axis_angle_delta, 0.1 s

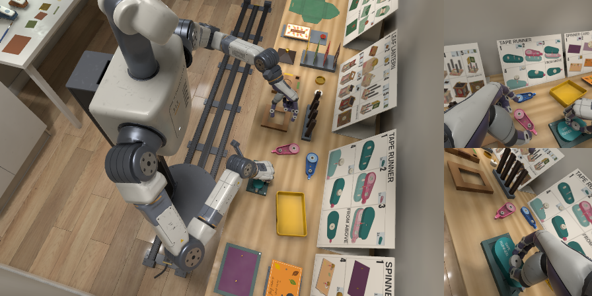R 410 -12 848, 0 -1 -100, 88 48 0, 20, tips 16 29 124, 23 65 125, 6 64 124, -10 40 59, -21 39 54. L 457 187 999, -1 -56 -83, -100 7 -3, 43, tips 15 -7 124, 15 -86 126, 6 -44 75, -10 -40 66, -21 -39 60. Base. Camera 344 -465 1942, -9 44 -89, 98 19 0

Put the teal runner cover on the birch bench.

right position: 0.1 -0.1 0.0; rotation: 0.02 0.00 1.00 27.5; gripper: 0.5; thumb: 0.0 1.4 -0.4; index: -0.1 -0.7 -0.2; middle: 0.0 -0.5 -0.2; ring: 0.0 0.1 -0.1; little: 0.0 0.1 -0.2
left position: 0.0 0.0 0.0; rotation: 0.14 0.99 -0.06 0.1; thumb: 0.0 0.0 0.0; index: 0.0 0.0 -0.1; middle: 0.0 -0.1 0.0; ring: 0.0 0.0 0.0; little: 0.0 0.0 0.0
base: 0.0 0.0 0.0
